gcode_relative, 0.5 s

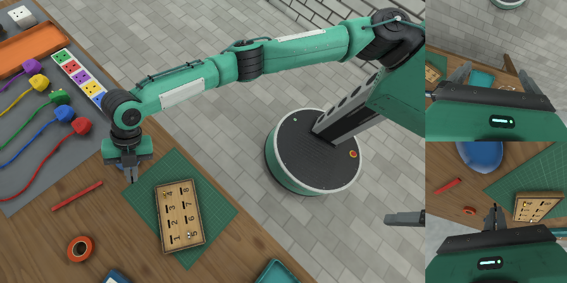R 791 -615 91, 49 23 -84, -71 67 -22, 5. L 577 -32 273, 0 0 -100, 0 100 0, 110. Camera 786 -412 660, -34 -13 -93, -55 83 9

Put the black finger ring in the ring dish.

T1 G91 G1 X-25.6 Y-88.7 Z-26.0 A-5.4 B-5.7 C-0.2 S0.0
T2 G91 G1 X0.0 Y-0.2 Z0.0
